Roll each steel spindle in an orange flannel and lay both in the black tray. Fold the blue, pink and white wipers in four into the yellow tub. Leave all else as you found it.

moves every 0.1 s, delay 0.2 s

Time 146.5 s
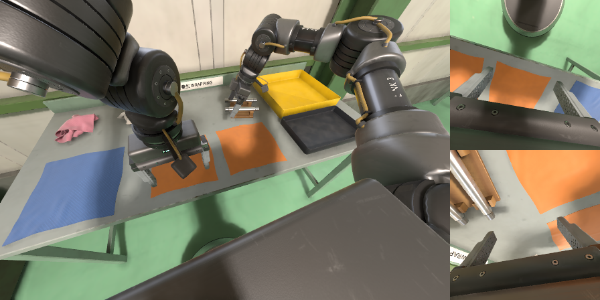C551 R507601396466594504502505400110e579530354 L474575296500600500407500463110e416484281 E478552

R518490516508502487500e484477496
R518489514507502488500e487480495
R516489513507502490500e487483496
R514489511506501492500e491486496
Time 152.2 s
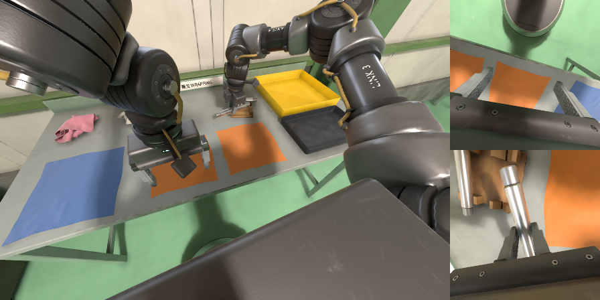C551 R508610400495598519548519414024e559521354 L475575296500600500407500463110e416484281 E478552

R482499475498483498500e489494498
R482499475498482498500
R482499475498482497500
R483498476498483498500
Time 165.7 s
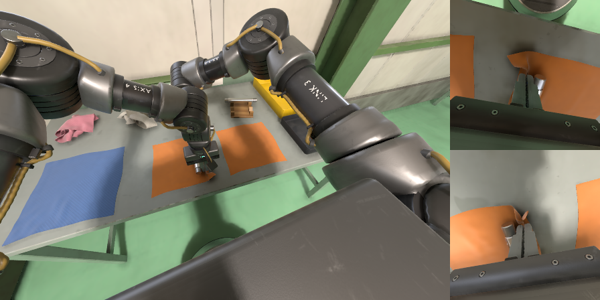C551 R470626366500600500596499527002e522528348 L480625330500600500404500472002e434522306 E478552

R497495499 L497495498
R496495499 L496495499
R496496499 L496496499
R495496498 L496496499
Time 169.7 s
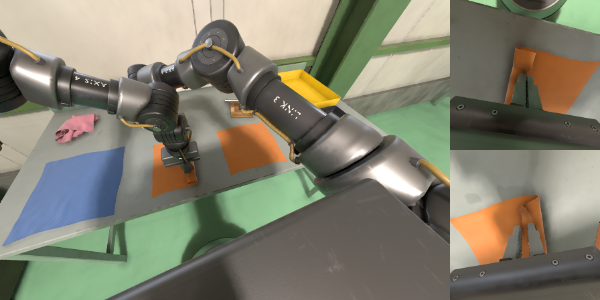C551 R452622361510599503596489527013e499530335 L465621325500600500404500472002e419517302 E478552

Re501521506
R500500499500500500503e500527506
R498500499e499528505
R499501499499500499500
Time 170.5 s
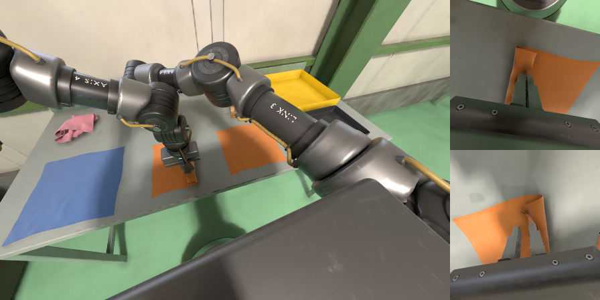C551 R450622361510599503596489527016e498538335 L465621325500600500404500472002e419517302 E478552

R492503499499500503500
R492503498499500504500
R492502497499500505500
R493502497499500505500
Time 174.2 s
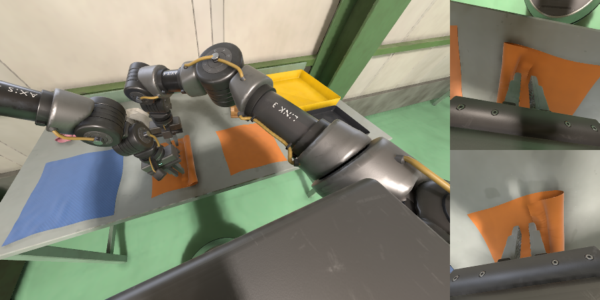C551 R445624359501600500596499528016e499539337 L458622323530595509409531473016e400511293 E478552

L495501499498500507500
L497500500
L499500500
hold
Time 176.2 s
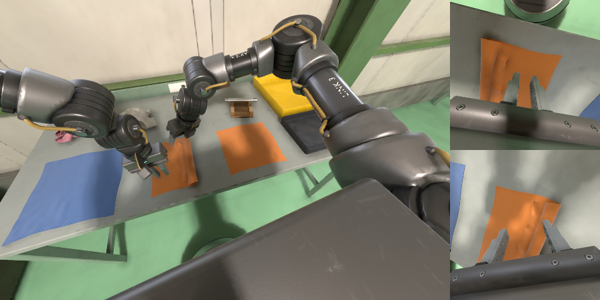C551 R453613356456589511563522575063e542531355 L445614318513599504406514470020e399502288 E478552

R509497493506486511508 L489497494499499502504e489502495
R509497493506486511500 L488497494499498502500
R509496493506486511507 L489497493499499502505
R509496493505487511500 L489497493499499502500
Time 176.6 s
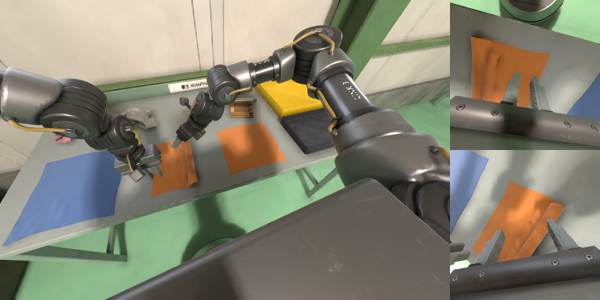C551 R456612353440580508543523587078e556536357 L440613315510599503406510469020e395502286 E478552

R509497492505486511505 L489497494499499502500e492500495
R508499492506486511500 L489497494500499502500e492500495
R505501492506486511500 L488497494500499502500e492499494
R501506492506486512500 L488497494499499502500e494500495
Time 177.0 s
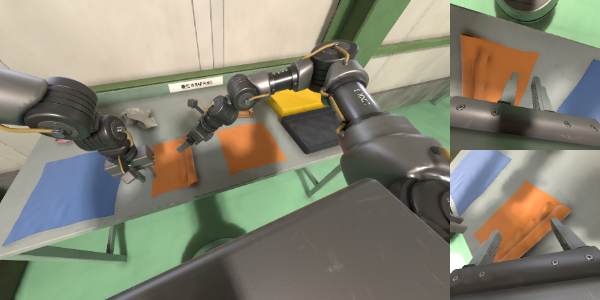C551 R460610350428569501521520596090e570543357 L436612313507600502406507467025e392501284 E478552

R497510493506487511500 L489497494499499503504e492501495
R494513493506487511500 L489497494499499502500e491502495
R493513492506486511500 L489497494499499502505e491502495
R494512492505487510500 L489497494499499502500
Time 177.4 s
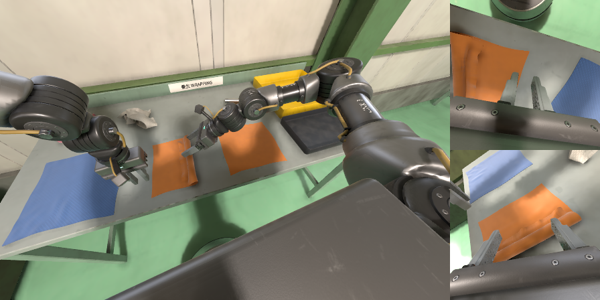C551 R461612347418557491499513599090e578552356 L431611310504600501406504465025e389501281 E478552

R496511493504489509500 L491497494499499502500
R497509494504491507500 L493498496
R498506496503494505500 L495499497500499501500
R498503498501497503500
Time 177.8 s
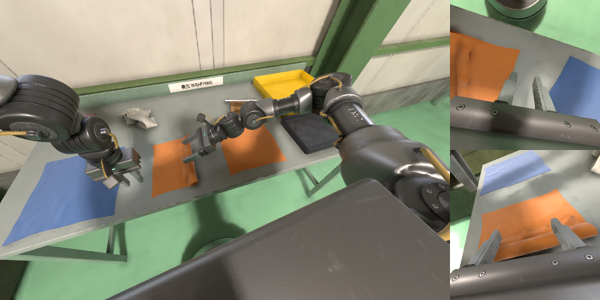C551 R459617344413546480479504598090e578562355 L427609308501600500407501464030e386501279 E478552

R499501499500499501500
hold
hold
hold
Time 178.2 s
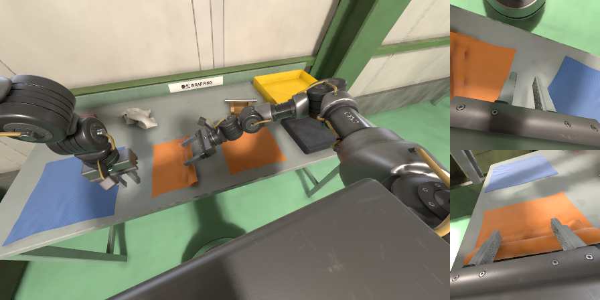C551 R458619343413542475473500596090e577564355 L425609307501600500407501463030e385501278 E478552

R500501500
R501502500
R501502500
R501502500
R501502500
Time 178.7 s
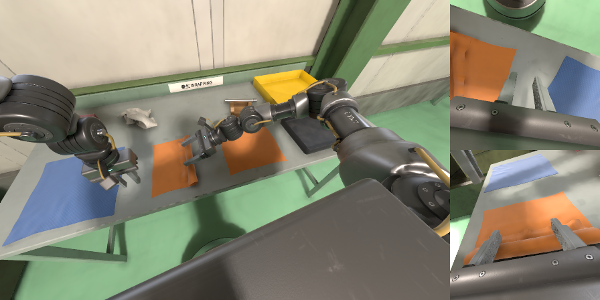C551 R458619343413542475473500596090e577565355 L425609307501600500407501463030e385501278 E478552

R502503500
R502503500
R501503500
R501502500
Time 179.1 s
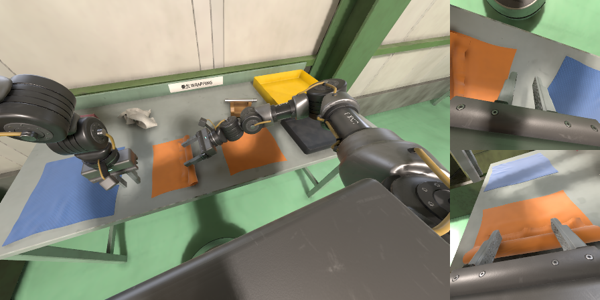C551 R459620343413542476473500596090e577565355 L425609307501600500407501463030e385501278 E478552

R501502500
hold
R501502500
hold
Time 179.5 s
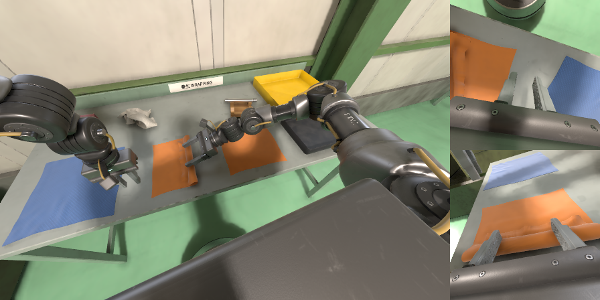C551 R459621343413542476473500596090e578566354 L425609307501600500407501463030e385501278 E478552

hold
R500500500
hold
hold
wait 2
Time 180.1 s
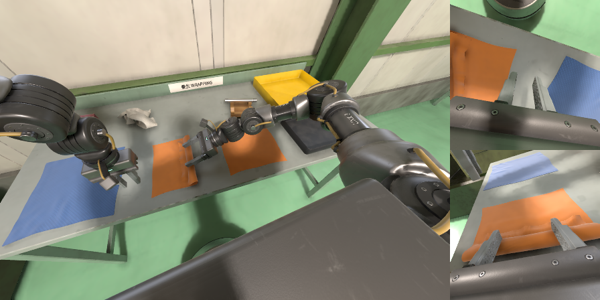C551 R459621343413542476473500596090e578566354 L425609307501600500407501463030e385501278 E478552

hold
R500501500
R501502500
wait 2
R500503500
R498503500
R497504499
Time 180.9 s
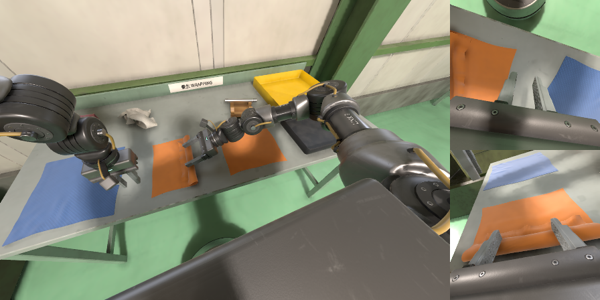C551 R459621343412542476473500596090e578566354 L425609307501600500407501463030e385501278 E478552

R495505498
R494505498
R494506498
R494506498
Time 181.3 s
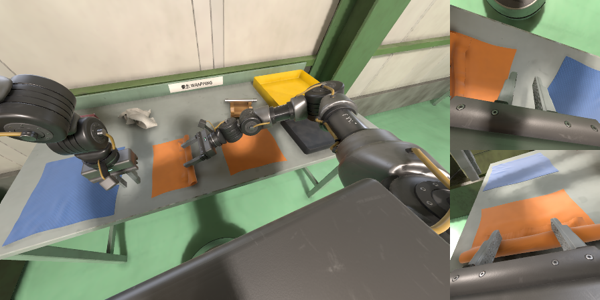C551 R457622343412541475473500596090e576567355 L425609307501600500407501463030e385501278 E478552

R494506498
R494506498
R494506498
R493506498
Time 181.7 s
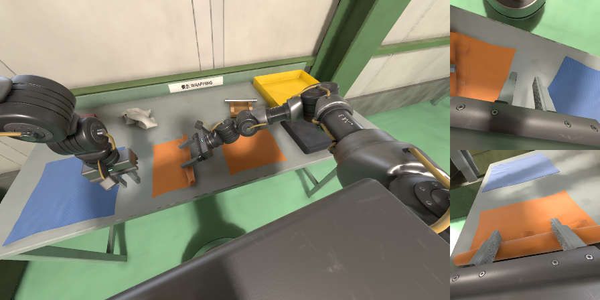C551 R454622342412541475473500596090e574568355 L425609307501600500407500463030e385501278 E478552

R493506498
R494506498
R495506498
R496506499
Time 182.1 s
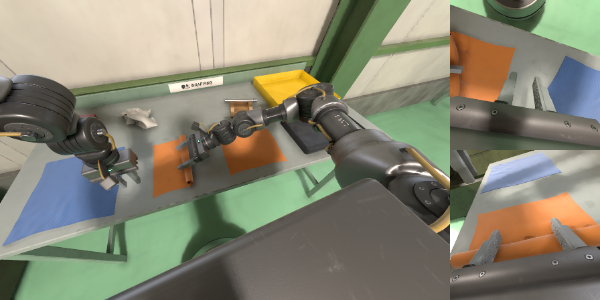C551 R451623341412542475473500596090e571569355 L425609307501600500407501463030e385501278 E478552

R497505499
R498505499
hold
hold
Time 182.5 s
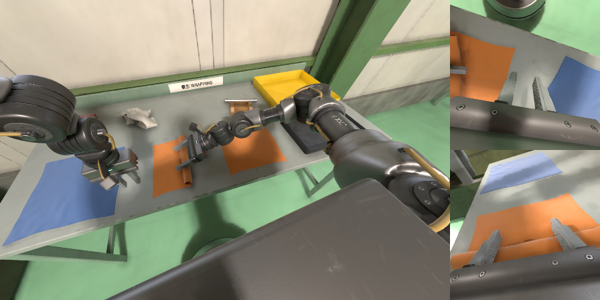C551 R449623341413542475473500596090e569569355 L425609307501600500407501463030e385501278 E478552

hold
R499505500
R498505499501500499500
R496505499
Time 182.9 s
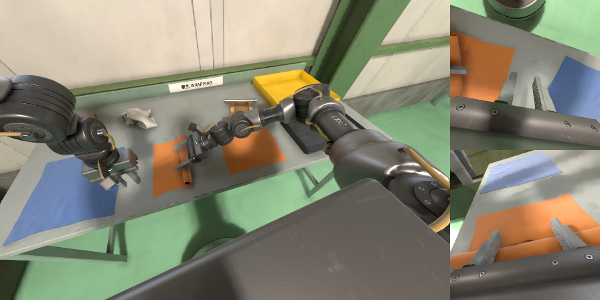C551 R449623341413542475473500596090e568569355 L425609307501600500407501463030e385501278 E478552

R494506498
R492506498
R492506498
R493506498
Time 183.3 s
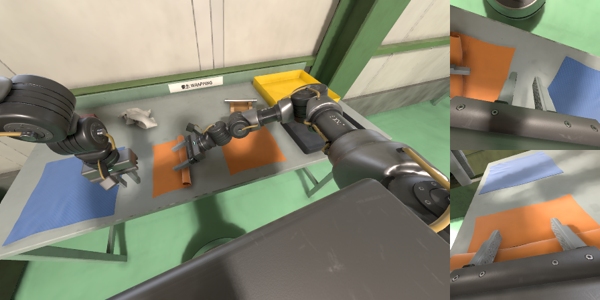C551 R447624340413543475473500596090e567569356 L425609307501600500407501463030e385501278 E478552

R494506498
R493506498
R493506498
R493506498
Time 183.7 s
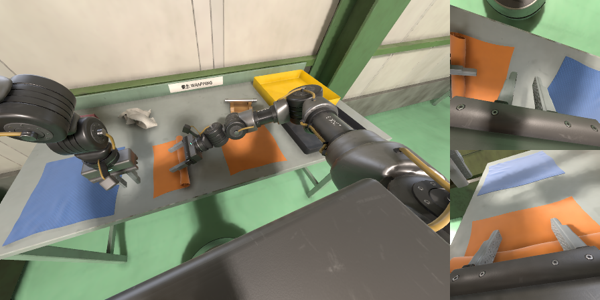C551 R444625339413543476473500596090e563570356 L425609307501600500407501463030e385501278 E478552

R494506498
R493506498
R494506498
R495505499
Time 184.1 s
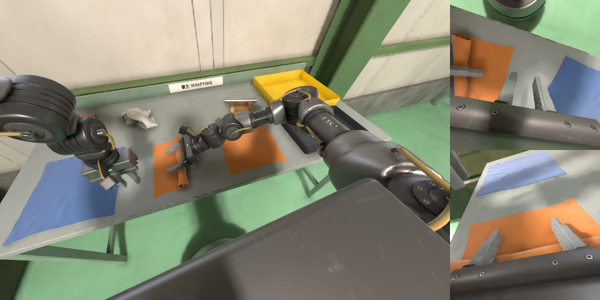C551 R441625338413543476473500596090e560571356 L425609307500600500407500463030e385501279 E478552

R497504499
R498504499
R499504500
hold
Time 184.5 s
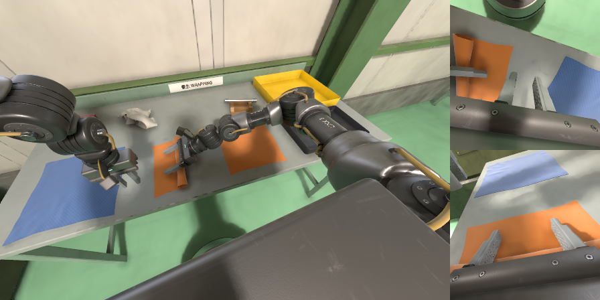C551 R439626338413543476473500596090e558572355 L425609307500600500407500463030e385501278 E478552

hold
R499501500
R499498500
R502494500499500501500
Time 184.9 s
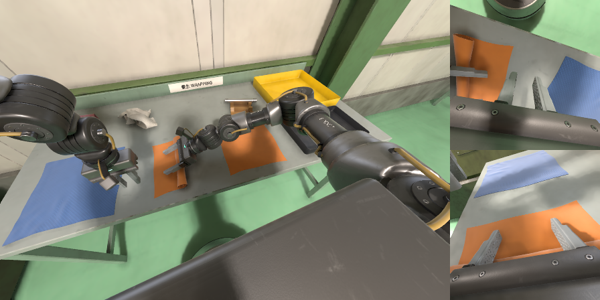C551 R439626338413543476473500596090e558572355 L425609307501600500407501463030e385501278 E478552

R506491502
R510491503
R512493503
R512494503
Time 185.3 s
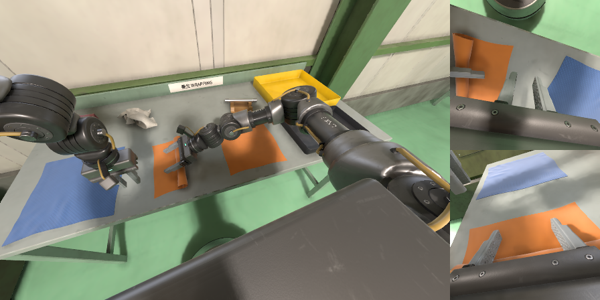C551 R440624338413542476473500596090e559571355 L425609307501600500407501463030e385501278 E478552

R511495503
R511495503
R510497502
R507500502
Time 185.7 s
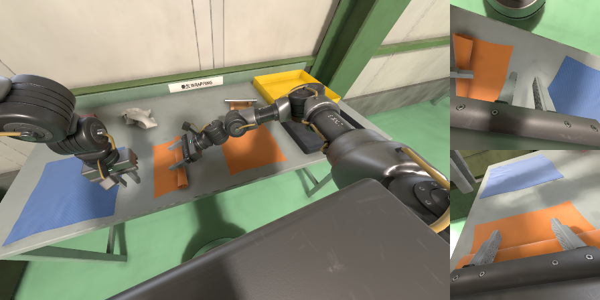C551 R445621339413542476473500596090e564569356 L425609307501600500407501463030e385501278 E478552

R504503501
hold
hold
hold
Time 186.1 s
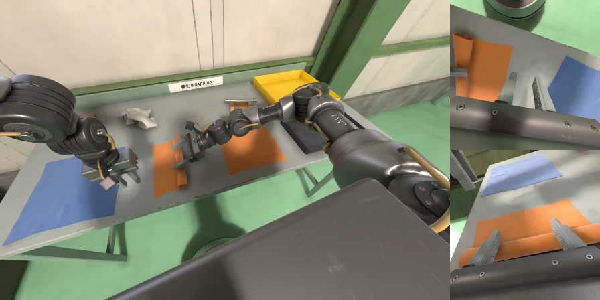C551 R448621340413542475473500596090e567568355 L425609307501600500407501463030e385501278 E478552

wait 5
R500502500
R501503500
R502503500
R502503500
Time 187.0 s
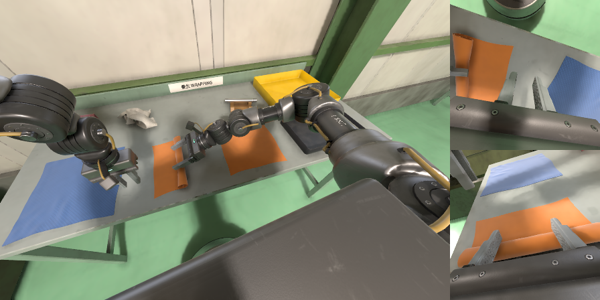C551 R448622340413542475473500596090e567568355 L425609307501600500407501463030e385501278 E478552

R501504500500500500500
R500504500
R498504499
R495505498
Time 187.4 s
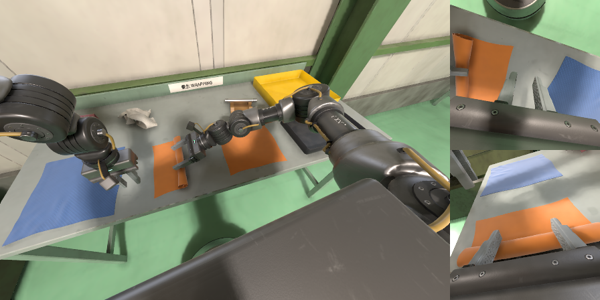C551 R448622340412541476473500596090e568569355 L425609307501600500407501463030e385501278 E478552

R493506498
R492507497
R492507497
R492507498
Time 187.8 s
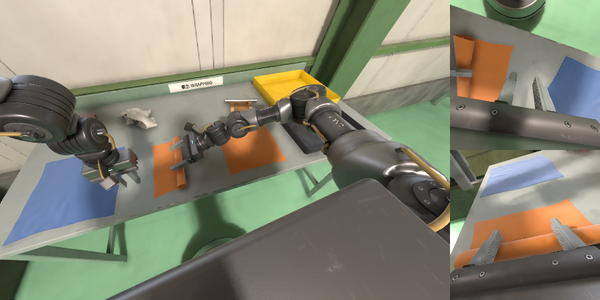C551 R445622340412541476473500596090e566570356 L425609307501600500407501463030e385501278 E478552

R492507498
R491507497
R491507498
R491507498
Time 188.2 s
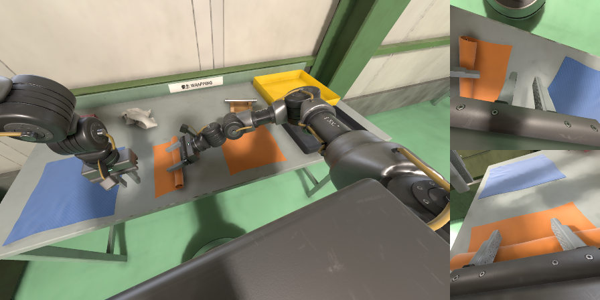C551 R441623339412541475473500596090e562571356 L425609307500600500407500463030e385501279 E478552

R492507497
R492507498
R492507498
R491507497
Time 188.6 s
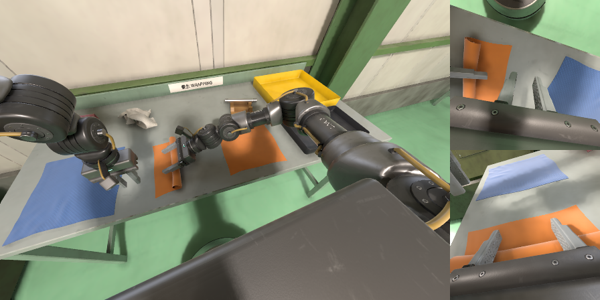C551 R438624337412542476473499596090e558572355 L425609307501600500407501463030e385501278 E478552

R491508498
R491508498
R492508498
R492507498
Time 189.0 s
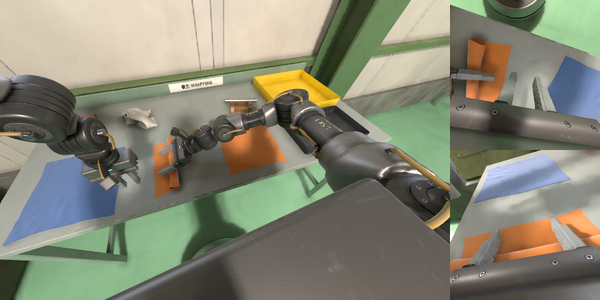C551 R433625336412542476473499596090e554573355 L425609307501600500407501463030e385501279 E478552

R493507498
R494507498
R495506499
R497506499
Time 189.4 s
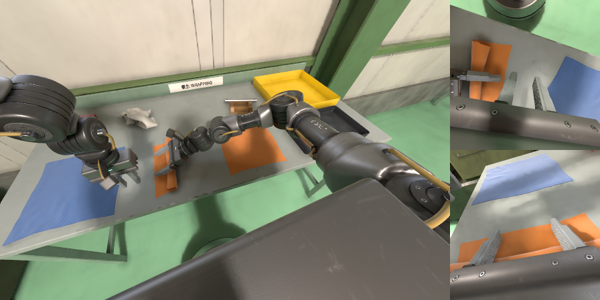C551 R430626335413542476473499596090e550574355 L425609307501600500407501463030e385501278 E478552

hold
hold
hold
R501501500
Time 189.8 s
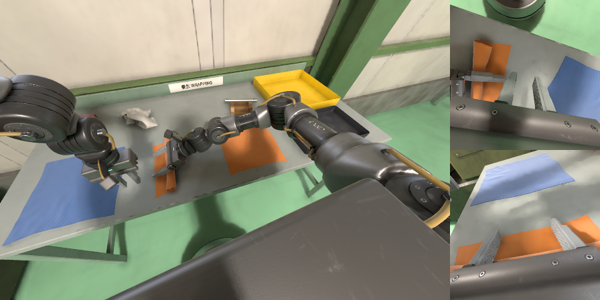C551 R428626335413542476473499596090e549575354 L425609307501600500407501463030e385501278 E478552

R500499500
R503496501
R506493501
R509492502
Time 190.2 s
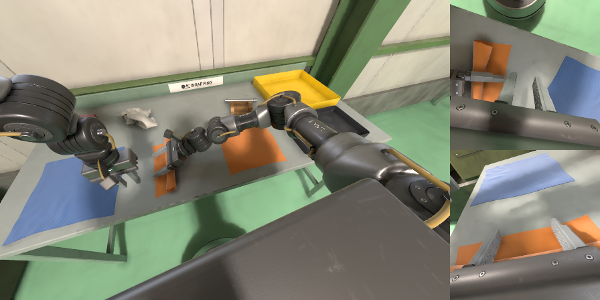C551 R429626335413542476473500596090e549574354 L425609307501600500407501463030e385501278 E478552

R510493503
R511494503
R510494502499500500500
R511494503
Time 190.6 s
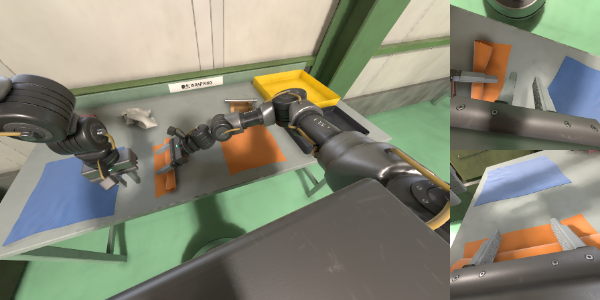C551 R432623336413542476473500596090e552572355 L425609307501600500407501463030e385501278 E478552

R511494503
R510495503
R509497503
R506501501
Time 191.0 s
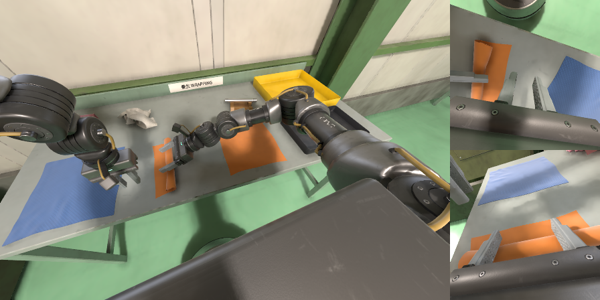C551 R437621337413542476473501596090e557571355 L425609307501600500407501463030e385501278 E478552

R504503501
hold
hold
R500501500
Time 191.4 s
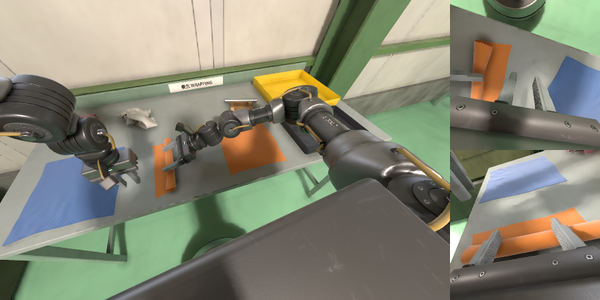C551 R439621338413542475473501596090e560570355 L425609307501600500407501463030e385501278 E478552

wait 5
R501502500501500499500
hold
hold
R499503500
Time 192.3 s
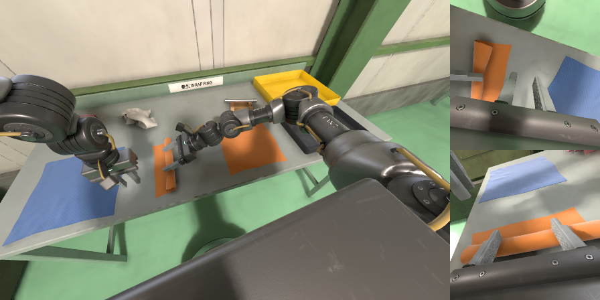C551 R439621338413542476473500596090e560570356 L425609307501600500407501463030e385501278 E478552

R497504500
R495504499
R493505498
R491506498
